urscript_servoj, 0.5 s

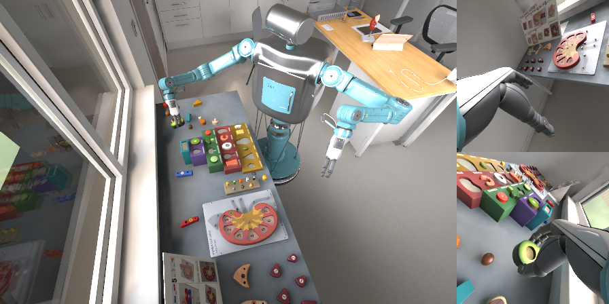R joints 47 48 -13 72 78 -84 -53, 548 -418 106, -1 0 -100, 64 77 -1, 53, tips 15 11 124, 24 78 125, 6 80 126. L joints 42 82 -18 125 64 -83 52, 459 406 243, 0 0 -100, -96 -26 0, 96, tips 15 12 123, 21 -106 124, 4 -106 125. Torso joints 269. Base. Camera 1118 420 1032, -47 -39 -79, -60 80 -4
servoj([0.8133, 0.8416, -0.2215, 1.2609, 1.3536, -1.4744, -0.9176]) # right
rq_move(115) # right
set_thumb([0.015, 0.011, 0.124]) # right
set_index([0.024, 0.078, 0.125]) # right
set_middle([0.006, 0.080, 0.126]) # right
servoj([0.7281, 1.4329, -0.3165, 2.1769, 1.1118, -1.4450, 0.8998]) # left
rq_move(0) # left
set_thumb([0.015, 0.012, 0.123]) # left
set_index([0.021, -0.106, 0.124]) # left
set_middle([0.004, -0.106, 0.125]) # left
set_torso([0.269])
set_base([0.000, 0.000, 0.0000])

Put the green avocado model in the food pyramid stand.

servoj([0.7888, 0.7354, -0.3271, 1.6723, 1.1027, -1.4160, -0.2956]) # right
rq_move(153) # right
set_thumb([0.015, 0.023, 0.123]) # right
set_index([0.024, 0.073, 0.125]) # right
set_middle([0.006, 0.074, 0.125]) # right
servoj([0.7276, 1.4349, -0.3153, 2.1770, 1.1139, -1.4433, 0.8998]) # left
